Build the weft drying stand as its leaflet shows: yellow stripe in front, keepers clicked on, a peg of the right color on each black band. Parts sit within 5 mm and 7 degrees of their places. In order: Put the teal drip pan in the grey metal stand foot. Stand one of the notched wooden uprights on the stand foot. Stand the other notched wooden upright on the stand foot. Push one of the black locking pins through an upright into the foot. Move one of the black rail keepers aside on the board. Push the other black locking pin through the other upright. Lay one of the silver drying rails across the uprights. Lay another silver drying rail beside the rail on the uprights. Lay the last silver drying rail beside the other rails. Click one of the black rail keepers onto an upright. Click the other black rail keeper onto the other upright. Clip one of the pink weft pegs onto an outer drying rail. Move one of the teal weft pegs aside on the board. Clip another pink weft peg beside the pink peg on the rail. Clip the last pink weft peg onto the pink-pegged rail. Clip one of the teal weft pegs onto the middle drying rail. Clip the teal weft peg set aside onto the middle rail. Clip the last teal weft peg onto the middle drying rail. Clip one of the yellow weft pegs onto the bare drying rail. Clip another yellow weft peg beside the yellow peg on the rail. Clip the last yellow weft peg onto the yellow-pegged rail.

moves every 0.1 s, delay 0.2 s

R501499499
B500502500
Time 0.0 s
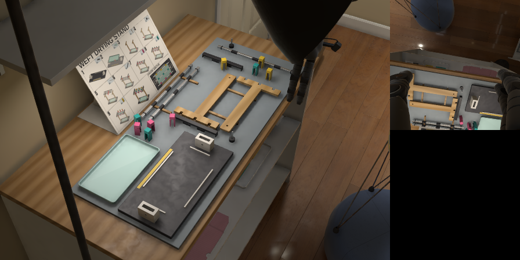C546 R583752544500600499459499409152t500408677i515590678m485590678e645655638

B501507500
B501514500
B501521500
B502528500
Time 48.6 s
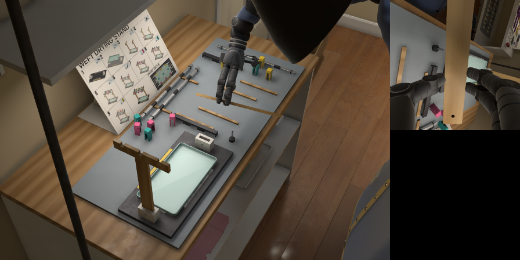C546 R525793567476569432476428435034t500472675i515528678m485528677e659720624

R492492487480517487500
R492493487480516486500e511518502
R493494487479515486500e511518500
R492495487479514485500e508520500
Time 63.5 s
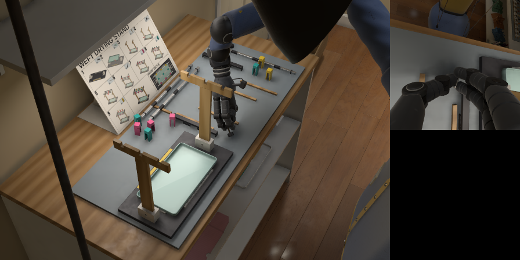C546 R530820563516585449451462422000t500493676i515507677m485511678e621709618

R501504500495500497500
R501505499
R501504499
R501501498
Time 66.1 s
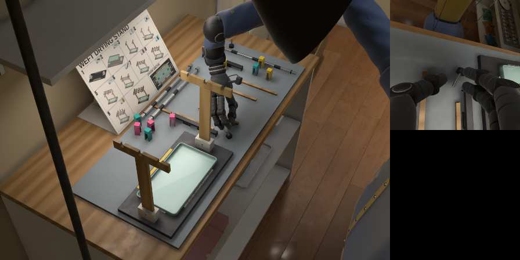C546 R530818564517583447445463425029t500474676i515525678m485525678e620708617

R505491483523510505500
R505497482523510505500
R505501484522510505500
R504504486520509504500
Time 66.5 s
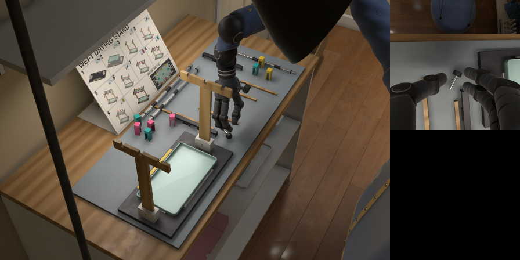C546 R531816560507596471437482425030t500474676i515525678m485526678e625703617

R503504489515507503500
R502504493510504502500e486493494
R502502496505502501500
R501499498502501501500
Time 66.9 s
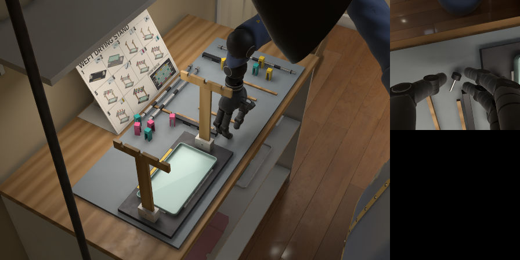C546 R532818555500600496428497430030t500474676i515525678m485526678e619699614

hold
hold
hold
R500501497500496500500
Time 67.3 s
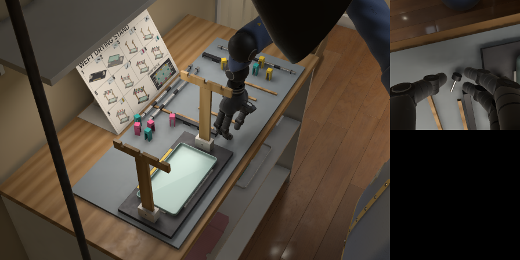C546 R532818555499600499427499431030t500474676i515525678m485526678e617697613

R500503496500492499500
R500508496501492499500
R499512497501493500500
R500513498
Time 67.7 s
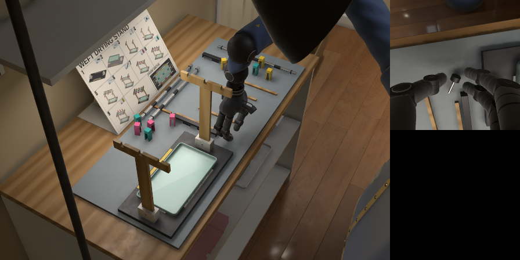C546 R532820554500600499433499425030t500474676i515525678m485526678e615698613

R500511499
R501507499
hold
R501501499500500500500t500499501
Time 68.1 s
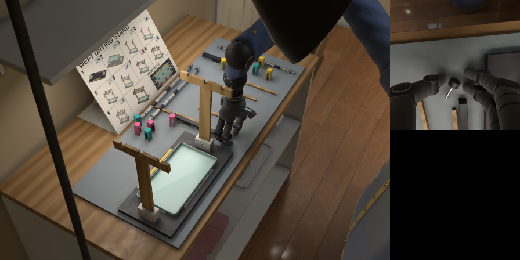C546 R532825554500600500436500423029t500473676i515525678m485525678e613700613

hold
Rt500503501i500497501m500497501
Rt500504500i500496500m500496500
Rt500505500i500495500m500495500
Rt500506500i500494500m500494500
Ri500495500
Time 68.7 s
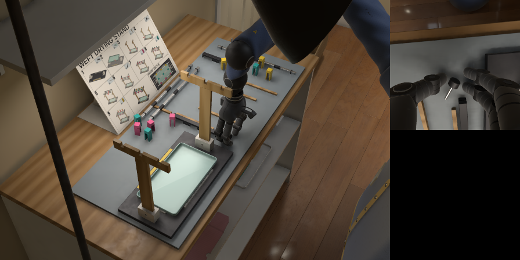C546 R532825554499600500436499423028t500474677i515525678m485525678e613701613

Rt500507499i500495500m500494499
R500502498t500508499i500494500m500493499
Ri500495500m500494500
Ri500495500m500495500
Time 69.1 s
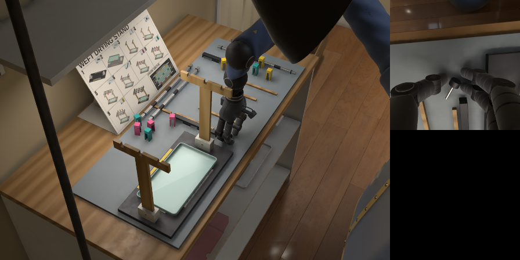C546 R532825554500600500436500423021t500476678i515518678m485520679e613700613

Rt500508499i500494500m500501500
Rt500503499i500495500m500501500
Rt500504498i500498499m500498499
Rt500507497i500499499m500495499
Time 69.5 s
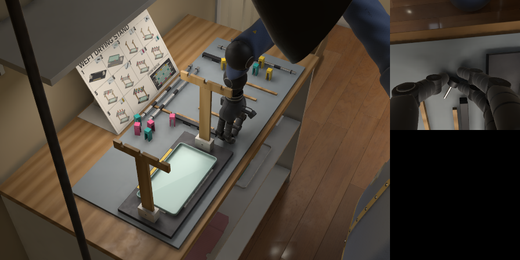C546 R532825554500600501436501423015t500477678i515512678m485516679e612700613

Rt500511497i500497498m500493498
Rt500513496i500496498m500493498
hold
hold
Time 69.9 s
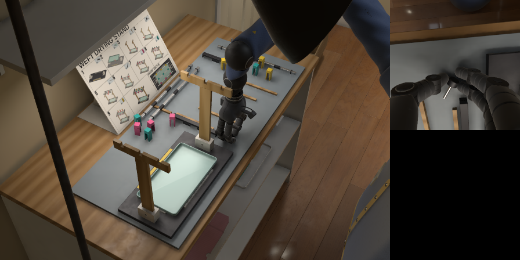C546 R532825554500600501436501423012t500477677i515508677m485515678e612700613

R500491498m500493498e506494500
R501480497500501501500e508490499
R506476488502504506500t500508497m500490496e516493503
R510480476502507512500e521497506
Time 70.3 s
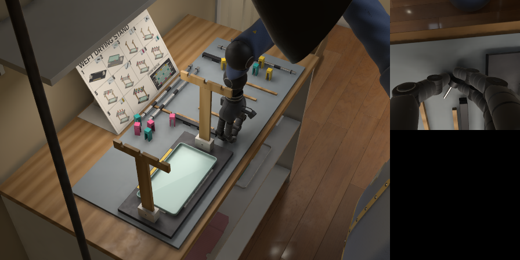C546 R532823554500600500436500423008t500481676i515506676m485517679e613697612

R511482460502510514500
R507483446502512512500
R498486439502512508500t500506498e457482478
R490489439502511505500e443478468
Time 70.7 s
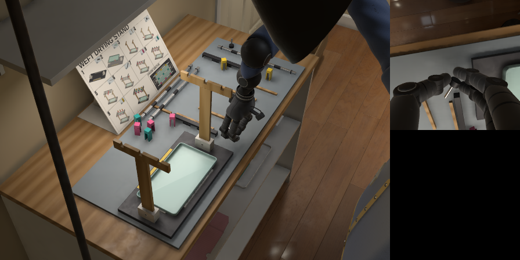C546 R534815545486599504429493429008t500481676i515505676m485518679e617695613

R484491442501511504500e440480463
R482493444500511503500e442484460
R478494445499511502500e443487456
R474495445499512502500e444490453
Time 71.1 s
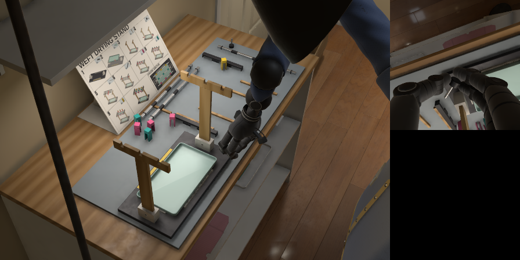C546 R531811520478597510419488442008t500481676i515505676m485517679e593686599

R470496444499512502500e446493450
R468498445498512502500e452497450
R465498446498513503500e456499450
R465498447499513503500e458502449
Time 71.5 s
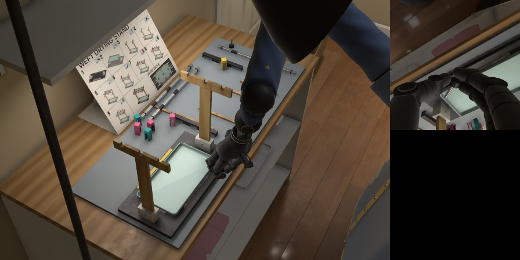C546 R520809497478597513411485458008t500481676i515505676m485517679e568680577

R464499447499513502500m500488495e459506445
R463500447499513502500e463506445
R462501449500513503500e466507444
R461501450500513502500t500506498m500489496e469509443
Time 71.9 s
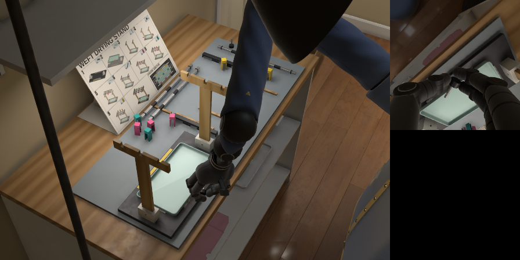C546 R502809472479596516404482479008t500481676i515505676m485517679e545680547

R457502454500513501500e472513447
R452504461499512499500e477515454
R448507473497510497500e485506459
R443508485495508494500e489507469
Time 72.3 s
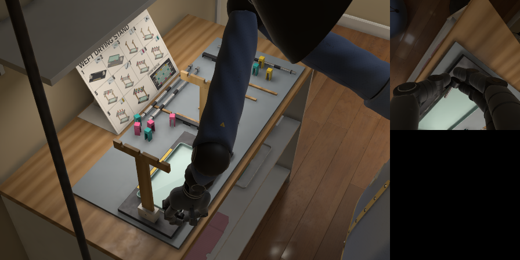C546 R486810454481596520402481495008t500481677i515505676m485517679e535682529

R446508499493506493500e489518486
R452510510492504492500e490525499
R467512516492503492500m500488495
R482513517493503493500
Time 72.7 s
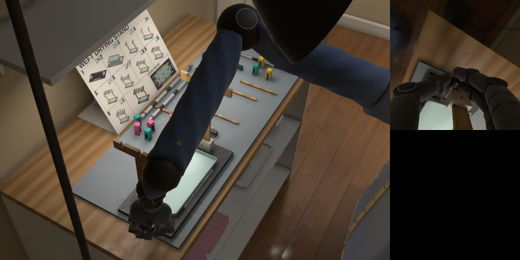C546 R464813447493598516401491509008t500481677i515505676m485517679e529687514

R494509513496502496500
R499503505
hold
hold
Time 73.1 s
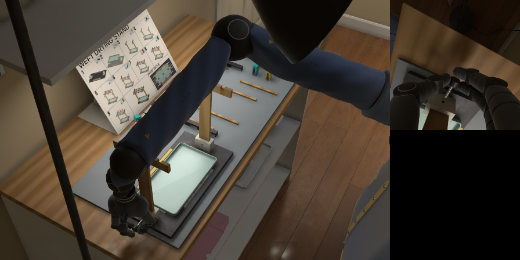C546 R454819453504600507401503514008t500481677i515505676m485516678e526696517

R501499500
hold
hold
hold
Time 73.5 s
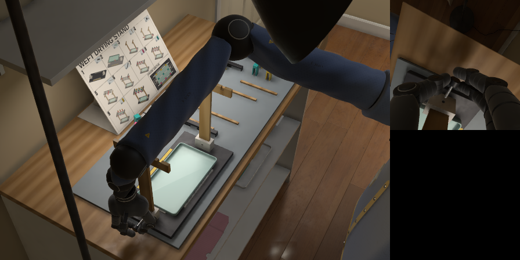C546 R454819453503600507401502514008t500481677i515505676m485516678e526696518

hold
R502499501500498500500
R502499502499497500500
R503500503499497500500
R503500503500497500500
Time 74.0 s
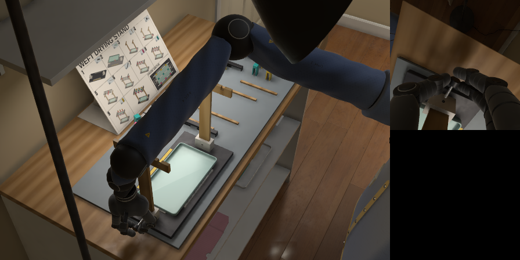C546 R454819454503600507401502513008t500481677i515505676m485516678e527696518

R502500502
hold
R501499500
R501499501
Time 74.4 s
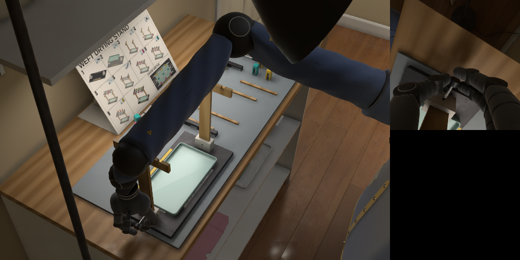C546 R455819455503600506400503509008t500481677i515505676m485516678e527695520

R502499501
R502500501
hold
R501499500
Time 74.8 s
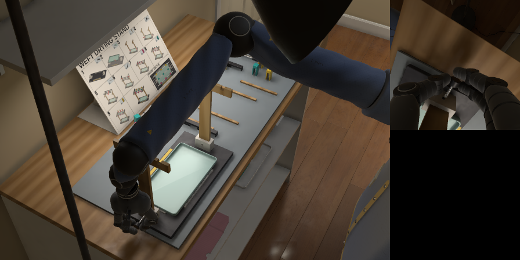C546 R455819456503600506400503509008t500481677i515505676m485516678e527695521

R502499501
R502499502501500499500
R501499499500500500500
R500499499500500500500
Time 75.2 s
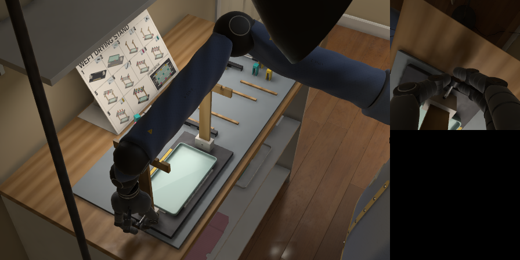C546 R456820456504600506400503509008t500481677i515505676m485517678e527696521

hold
hold
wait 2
R501499499
R502498498501500500500
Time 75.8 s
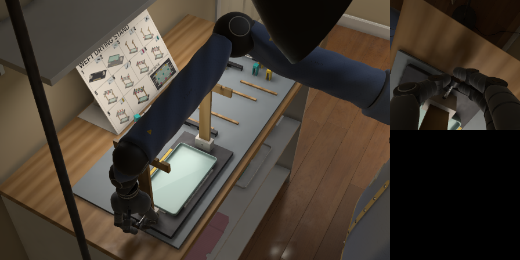C546 R455820456504600506400503509008t500481677i515505676m485517678e527696521

R503497497
hold
R502498499
hold
R502499500
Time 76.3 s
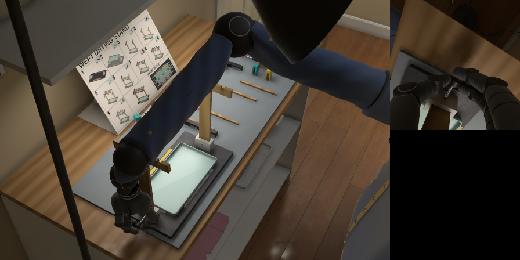C546 R456819456504600507400503509008t500481677i515505676m485517678e527695520

R502499500
R502499501
R502499502502500499500
R503498503503500498500
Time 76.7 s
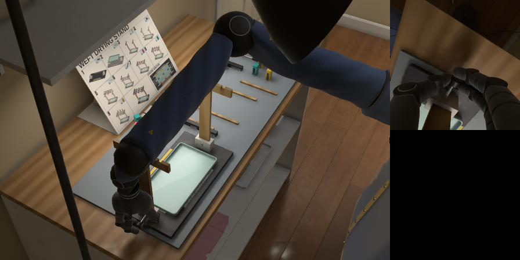C546 R456819456504600507400503509008t500481677i515505676m485517678e527695521

R503498502504500498500
R503498503505500497500
R503499503505501497500e497496481
R503498503505501498500
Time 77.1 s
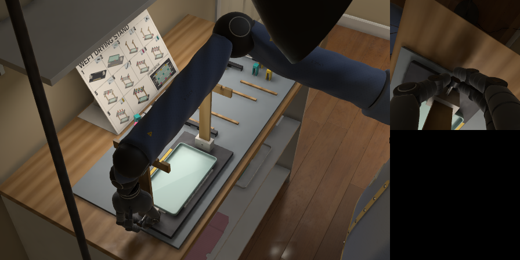C546 R457819458506599510401505509008t500481677i515505676m485517678e527694518

R503498502e499495486
hold
hold
hold
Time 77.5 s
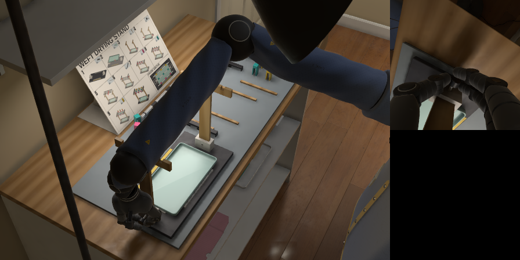C546 R458819459509598516401507510008t500481677i515505676m485517678e526692512

hold
hold
Rt500503499m500493498
Rt500501500m500499500
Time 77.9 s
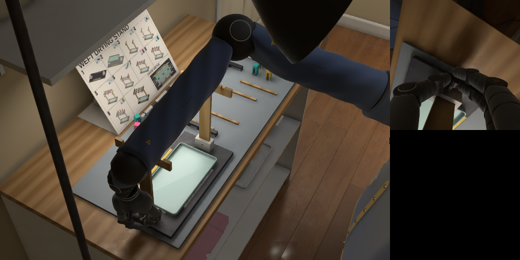C546 R458819459509598516401507510008t500481677i515505676m485517678e527691512

Rt500499500i500502500m500501500
Rt500497500i500503500m500503500
Rt500496499i500505500m500503499
Rt500494500i500510501m500505500
